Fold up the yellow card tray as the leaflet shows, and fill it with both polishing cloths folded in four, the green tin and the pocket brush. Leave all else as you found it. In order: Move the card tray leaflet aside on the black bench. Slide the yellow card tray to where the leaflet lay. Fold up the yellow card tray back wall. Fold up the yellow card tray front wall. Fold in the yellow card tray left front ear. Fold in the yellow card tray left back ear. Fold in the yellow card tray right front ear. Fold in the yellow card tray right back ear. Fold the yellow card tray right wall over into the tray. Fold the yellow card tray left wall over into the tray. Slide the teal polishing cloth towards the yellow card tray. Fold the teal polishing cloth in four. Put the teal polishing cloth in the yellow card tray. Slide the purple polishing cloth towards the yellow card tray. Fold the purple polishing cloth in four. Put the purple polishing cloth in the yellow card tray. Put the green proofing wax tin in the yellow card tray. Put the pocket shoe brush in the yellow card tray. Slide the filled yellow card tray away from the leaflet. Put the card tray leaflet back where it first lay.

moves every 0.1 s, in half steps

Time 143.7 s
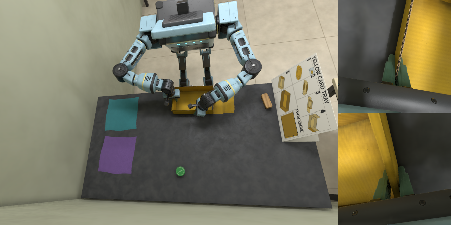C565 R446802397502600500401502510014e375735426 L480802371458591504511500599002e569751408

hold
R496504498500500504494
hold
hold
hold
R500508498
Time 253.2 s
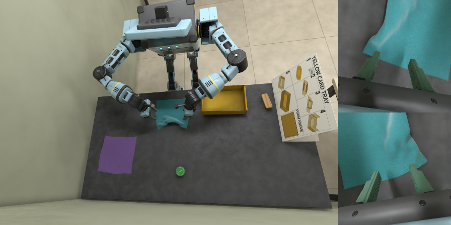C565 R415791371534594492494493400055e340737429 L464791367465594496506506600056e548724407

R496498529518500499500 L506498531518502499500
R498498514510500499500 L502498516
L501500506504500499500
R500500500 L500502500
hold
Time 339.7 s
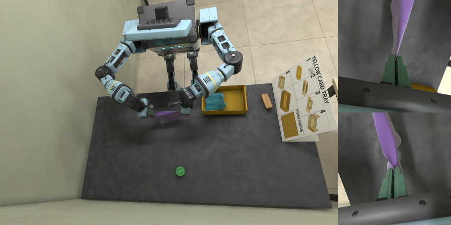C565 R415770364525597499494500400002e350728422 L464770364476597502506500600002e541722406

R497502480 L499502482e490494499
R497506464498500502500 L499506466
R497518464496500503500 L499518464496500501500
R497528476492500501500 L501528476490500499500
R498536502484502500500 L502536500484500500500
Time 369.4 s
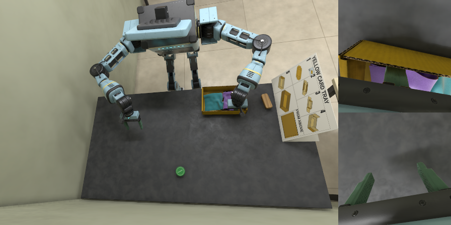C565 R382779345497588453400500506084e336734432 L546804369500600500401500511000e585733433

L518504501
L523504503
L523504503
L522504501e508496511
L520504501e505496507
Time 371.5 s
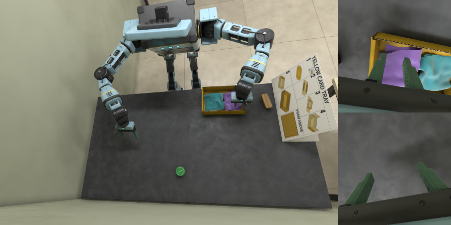C565 R373782330495589456401500512084e344736426 L548783369500600499401500514039e587726436

R480508471502504500500 L452480479502514500525e469482464
R484506476500504500500 L461486481500512500500e473490469
R489502481 L472490486500508500500e481490480
R495500491 L485496492500504500500e491496491
Le498500498
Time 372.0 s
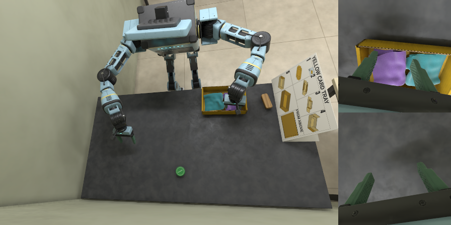C565 R369783325494590456401500515084e349736422 L539779364500600500403500523064e581723429

hold
hold
hold
hold
B502501504
B507503516
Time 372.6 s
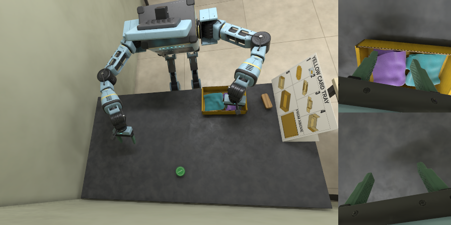C565 R370783324494590456401500514084e349736422 L540780365500600500403500523064e581723429

B515506533
B522509549
B527512560
B529513566
B529513567
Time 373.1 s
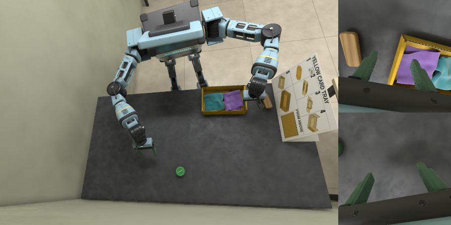C565 R410783299502590456400500496084e371736392 L569780370500600500400500505064e598723442

B527511562
B523509552
B518507539
B510504522
R498498502500500500500
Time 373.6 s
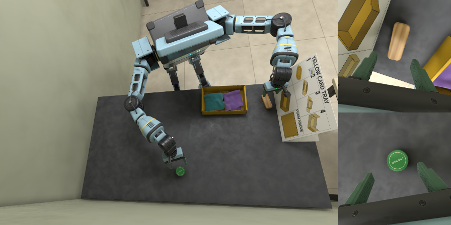C565 R451783282509590457402500479084e397736367 L596780380500600500401500488064e612723455

hold
hold
hold
hold
hold
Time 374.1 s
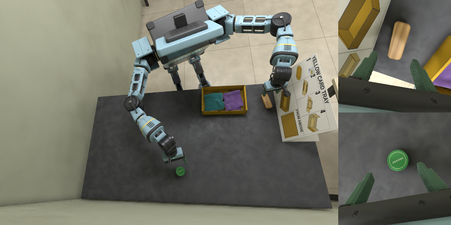C565 R450783283509590457402500479084e397736367 L596780380500600500401500488064e611723455

hold
R499510496
R498520491500500500503
R497534487
R495540485500502500497
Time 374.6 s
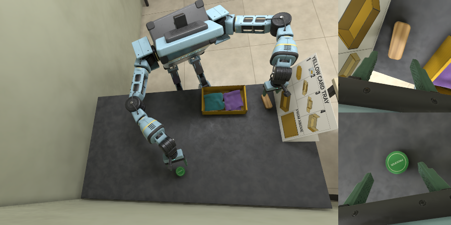C565 R450788281509590457402500479087e399738367 L596780380500600500401500488064e611723455

R496544483
R498544481
R502544480
R502544482
R503534484
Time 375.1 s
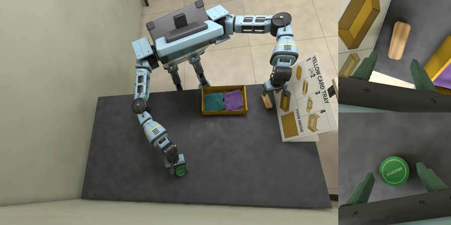C565 R450800276509590457402500480082e405744366 L596780380500600500401500488064e611723455

R501524488500502500503
R499512494
R500504498500500502495
R500500500
hold
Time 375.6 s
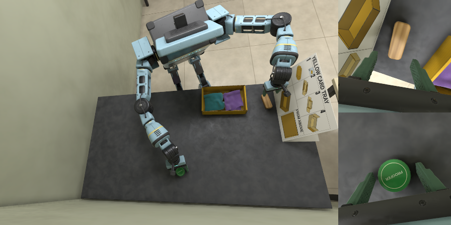C565 R450802275508590457402500480079e409746366 L596780380500600500401500488064e611723455

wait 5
R498498500
hold
hold
hold
R500502500500500498495
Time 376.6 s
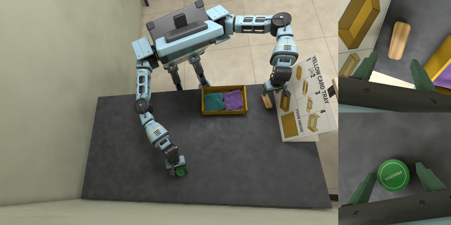C565 R450802275508590457402500480079e409746366 L596780380500600500401500488064e611723455

hold
R500500500500500500495
hold
R502500500500500500495
hold
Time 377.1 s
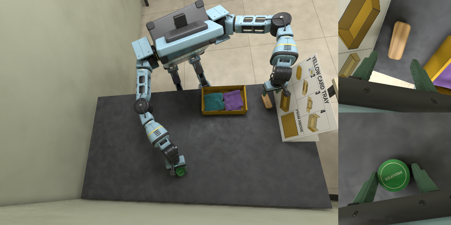C565 R450802275509590457402500480064e409746366 L596780380500600500401500488064e611723455

R500500500500500500495
hold
R500500500500500500495
hold
R500500500500500500495
hold
R500500500500500500495
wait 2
R500492500
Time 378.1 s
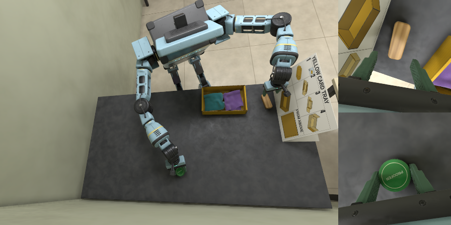C565 R450802275509590457402500480057e409746366 L596780380500600500401500488064e611723455

R500484500
R503472507
R507462516
R512446529
R519438543
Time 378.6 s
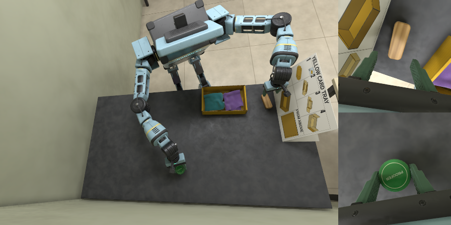C565 R451794278509590457402500480057e404741366 L596780380500600500401500488064e611723455

R531448556500502500500
R539464566
R544478571502504500500
R546484572502506500500
R548488572
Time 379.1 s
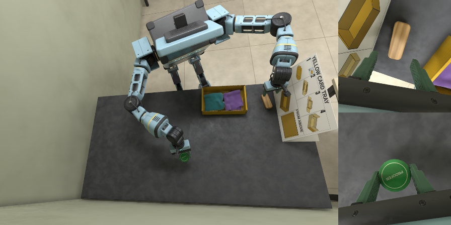C565 R461784295507590456401500484057e397736367 L596780380500600500401500488064e611723455

R548488572502504498500e498486502
R547488574502504498500
R547486574500504500500
R545488573500504500500
R546488572502504500500
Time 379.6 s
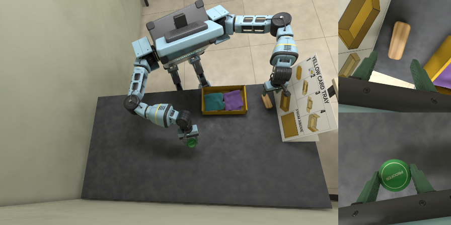C565 R474781315506590456401500487057e398734367 L596780380500600500401500488064e611723455

R546486572502504500500
R548486572500504500500
R548488572500504500500
R546488572502504500500e540484496
R546488572502504500500
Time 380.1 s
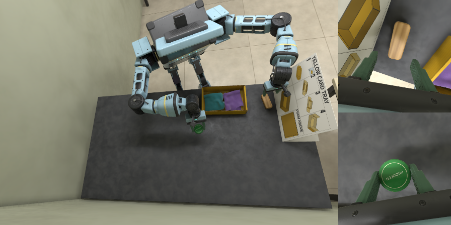C565 R486777334504590456400500491057e407731366 L596780380500600500401500488064e611723455

R546488572500506500500
R545488573
R545488573502504500500
R543494573502506500500
R543498573502506500500
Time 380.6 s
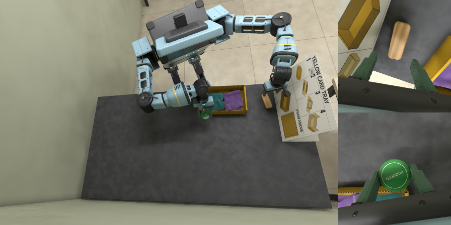C565 R499774354502590456400500496057e421729366 L596780380500600500401500488064e611723455

R543500575502504500500
R542504577502504500500e563490512
R540508577502506500500e564474516
R537514574502506500500e562480518
R531538562502504500500e550508513
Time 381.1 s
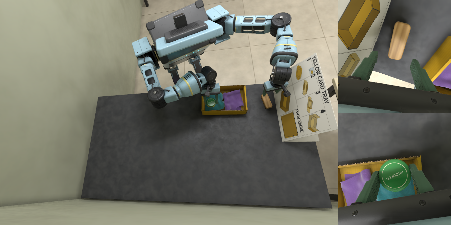C565 R510776374499590457400500501057e438726370 L596780380500600501401500488064e611723455

R523556544502504498500e541524511
R513576523
R504580509
R500570502
R500550500
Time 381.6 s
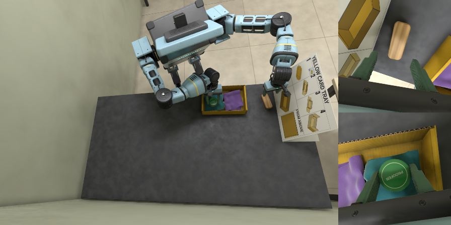C565 R513794380499591458400500503057e444735371 L596780380500600500401500488064e611723455

R500532500
R500520500
R500512502
R500508502
R500504500
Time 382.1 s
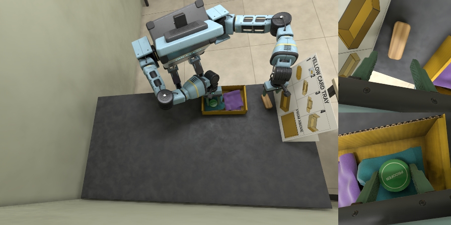C565 R513800380499591458400500503057e444738371 L596780380500600500401500488064e611723455

hold
hold
R500500500500500500515 L500506498
R500500500500500500511 L499514494500500500503
L498524489
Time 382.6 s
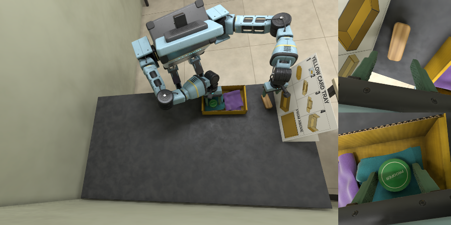C565 R513800380499591458400500503068e444738371 L595782379500600500401500488067e611724455

R500498500 L499530487500502500497
R500488502502500500500 L499534487
R501474504 L498534489
R501458506504500501500 L498532491
R500446510506500499503 L499534494
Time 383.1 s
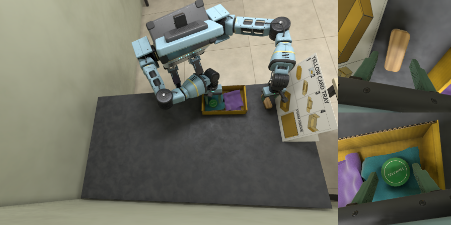C565 R513793382499592460400500503069e444736371 L595791376500600501401500489062e610727451

R495440511509500498500 L499534496
R487444512511500496495 L500536498
R473454512514500493500 L500534500498500500503
R460468514519502490495 L498534500
R450478513519502488495e428500482 L500526500500500500496
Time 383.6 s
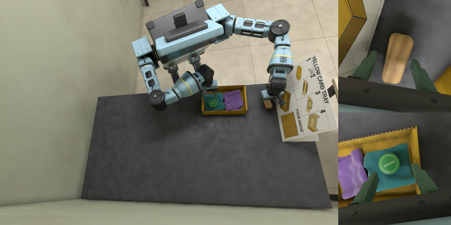C565 R506781385505596472400506504060e435731368 L595800376500600500401500489065e610731451

R444486510520502486500 L500520500
R444488510522502484495 L500510500
R444490512522502484500
R444490512520502486495
R446490513520502486500
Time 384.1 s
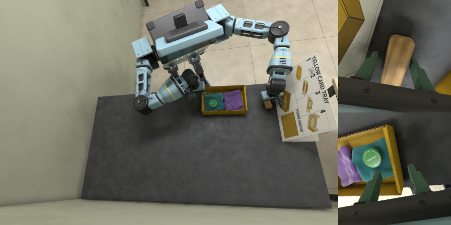C565 R493778388518598488402519508051e412736366 L595802376500600500401500489060e610732450

R457490509517502489495
R468494507512500492500
R485496505507500495494
hold
hold
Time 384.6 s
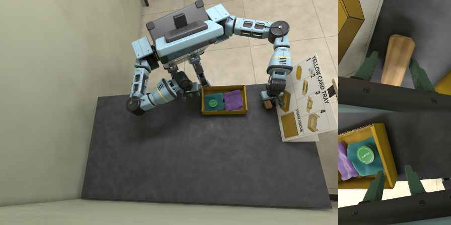C565 R486777390524597498404524511040e400738367 L595802376500600500401500489060e610732450

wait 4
L498500500
hold
hold
hold
L500500500500500500495
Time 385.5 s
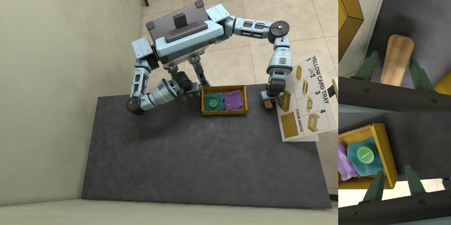C565 R486777390524597497404524511040e400738367 L595802376500600500401500489060e610732450

hold
L500500500500500500495
hold
L500500500500500500495
hold
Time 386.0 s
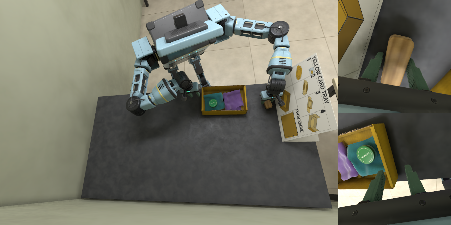C565 R486777390524597497404524511040e400738367 L595802376500600500401500489045e610732450

L500500500500500500495
hold
L500500500500500500495
hold
L500500500500500500495
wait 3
L500494500
